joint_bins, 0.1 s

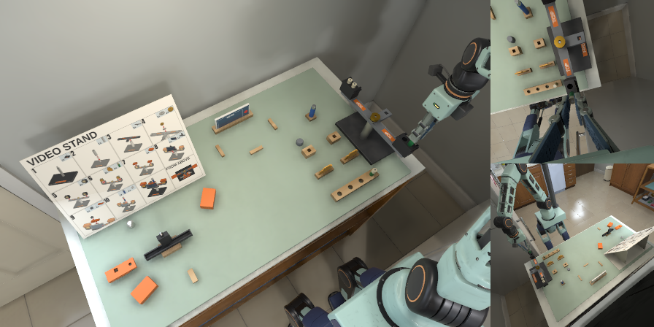R joints 53 17 7 105 -1 59 -44, 339 -321 227, 0 3 -100, -2 -100 -3, 13. Torso joints 377. Base. Camera 169 357 987, 40 -25 -88, -52 -85 0

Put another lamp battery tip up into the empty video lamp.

128 128 128 128 128 128 128 1 128 128 128 128
